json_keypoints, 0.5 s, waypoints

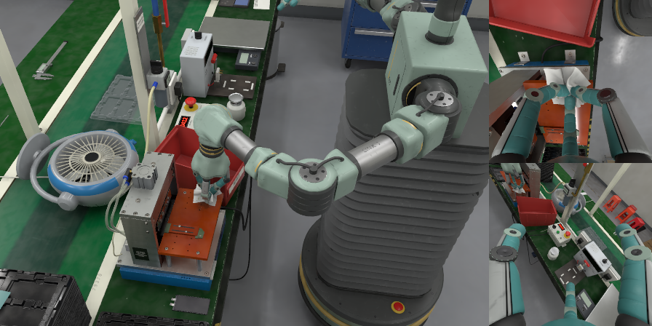R 446 -298 406, 67 57 -48, 61 -79 -9, 142, tips 0 -82 147, 71 41 147, -71 41 147. L 561 304 138, 8 2 -100, -89 -44 -8, 1, tips 0 7 144, 7 -5 142, -7 -5 142. Camera 362 1104 1061, 9 -70 -71, -99 -14 1
{"right": {"points": [365.6, -365.6, 464.1, 396.8, -233.5, 413.7, 494.9, -361.7, 399.1], "thumb": [0.0, -81.8, 146.7], "index": [70.7, 40.8, 146.7], "middle": [-70.7, 40.8, 146.7]}, "left": {"points": [550.7, 301.7, 257.9, 551.6, 299.2, 137.5, 570.0, 308.3, 139.2], "thumb": [0.0, 7.3, 143.7], "index": [7.3, -4.8, 142.4], "middle": [-7.1, -5.2, 142.3]}}

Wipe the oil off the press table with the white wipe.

{"right": {"points": [366.1, -364.9, 464.2, 397.2, -232.8, 413.7, 495.3, -361.1, 399.1]}, "left": {"points": [540.6, 337.2, 252.1, 537.8, 333.3, 131.5, 561.5, 345.1, 133.5], "thumb": [0.0, -8.7, 133.7], "index": [-11.5, 6.5, 128.5], "middle": [10.6, 6.1, 129.6]}}
